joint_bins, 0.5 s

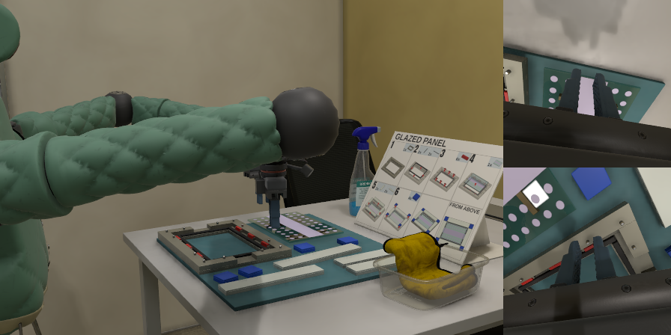R joints 101 20 -103 102 -82 79 -89, 718 82 82, 0 0 -100, -21 -98 0, 18. L joints 102 56 -106 101 95 -83 -38, 788 355 74, -1 0 -100, 99 13 -1, 18. Torso joints 490. Camera 233 -1226 476, 31 93 -18, 95 -32 -3

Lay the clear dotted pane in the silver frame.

128 123 125 100 134 128 221 42 123 125 127 123 126 132 126 42 128
